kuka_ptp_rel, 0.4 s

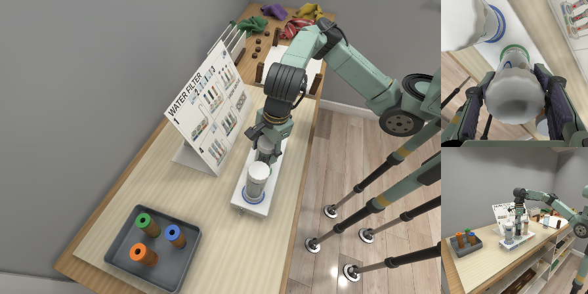R joints 1 114 -76 99 -64 99 32, 498 382 161, 0 0 -100, 95 -32 0, 57. Torso joints 614. Base. Camera 361 744 685, 39 -44 -81, -77 -64 -2

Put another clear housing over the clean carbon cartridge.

PTP_REL {A1 -0.09, A2 -0.27, A3 0.12, A4 0.04, A5 -0.18, A6 0.03, A7 51.47}
GRIP(48.1)
